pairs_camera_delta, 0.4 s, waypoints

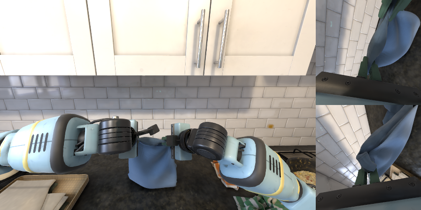R 29 144 461, -48 27 84, -3 95 -32, 9. L -86 137 458, 4 31 95, 5 95 -32, 7. Base. Head 0 15. Camera 1456, 0 -97 -26

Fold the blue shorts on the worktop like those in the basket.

R: position x=+1 y=+53 z=-32 rotation rx=-8.2 ry=-0.6 rz=-1.1 grip=-4 | L: position x=+0 y=+55 z=-32 rotation rx=-8.2 ry=+0.5 rz=-0.3 grip=-3 | base forward=+0 left=+0 turn_left=+0.0
